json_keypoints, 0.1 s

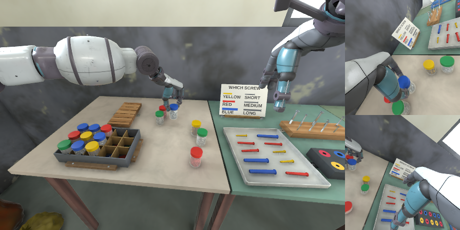R 670 -116 305, 0 0 -100, 100 0 0, 119, tips 21 -14 152, 30 130 154, 6 130 155. L 814 212 128, 0 0 -100, -85 52 0, 23, tips 21 -27 153, 23 -85 155, 9 -55 79. Camera 260 28 457, 79 27 -55, 32 -95 0
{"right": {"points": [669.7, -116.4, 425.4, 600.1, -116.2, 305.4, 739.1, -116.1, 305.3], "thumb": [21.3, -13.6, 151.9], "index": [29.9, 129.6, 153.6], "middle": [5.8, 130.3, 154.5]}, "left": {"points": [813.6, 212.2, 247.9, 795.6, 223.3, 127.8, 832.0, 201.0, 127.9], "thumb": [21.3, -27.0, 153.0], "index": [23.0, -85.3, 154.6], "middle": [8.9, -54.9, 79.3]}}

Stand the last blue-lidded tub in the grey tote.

{"right": {"points": [669.7, -115.9, 425.7, 600.1, -115.8, 305.7, 739.1, -116.0, 305.6], "thumb": [21.2, -13.5, 151.9], "index": [30.0, 129.5, 153.6], "middle": [5.7, 130.2, 154.5]}, "left": {"points": [769.3, 240.3, 253.4, 756.5, 247.3, 133.5, 780.1, 232.9, 133.4], "thumb": [23.2, -45.2, 149.3], "index": [25.5, -67.7, 150.4], "middle": [8.9, -55.3, 78.6]}}
